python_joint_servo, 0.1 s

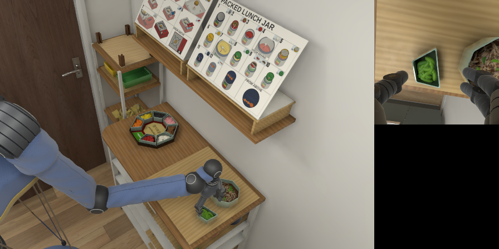R joints 17 4 58 102 -28 -114 -14, 527 -715 98, 3 -3 -100, 96 -29 4, 98, tips 0 -64 177, 15 57 178, -15 56 178. Torso joints 932. Base. Camera -258 -966 1369, 65 32 -69, 48 -88 4
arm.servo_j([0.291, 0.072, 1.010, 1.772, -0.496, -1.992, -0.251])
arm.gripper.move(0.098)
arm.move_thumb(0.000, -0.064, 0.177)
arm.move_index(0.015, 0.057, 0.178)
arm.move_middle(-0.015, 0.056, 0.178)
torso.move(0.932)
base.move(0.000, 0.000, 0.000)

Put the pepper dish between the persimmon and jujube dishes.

arm.servo_j([0.293, 0.047, 1.058, 1.796, -0.565, -1.999, -0.373])
arm.gripper.move(0.094)
arm.move_thumb(0.000, -0.060, 0.176)
arm.move_index(0.015, 0.056, 0.178)
arm.move_middle(-0.015, 0.055, 0.178)
